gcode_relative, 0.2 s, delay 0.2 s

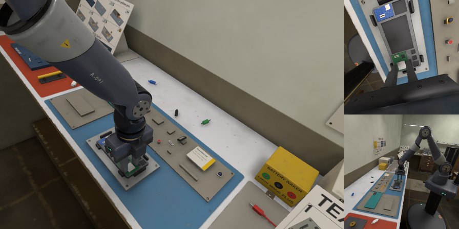R 268 -372 33, 0 0 -100, 54 -84 0, 25. Base. Camera -75 -350 522, 72 -24 -65, -20 -97 14

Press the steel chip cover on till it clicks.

G91 G1 X1.0 Y0.1 Z0.6 A0.0 B0.0 C0.0 S7.4
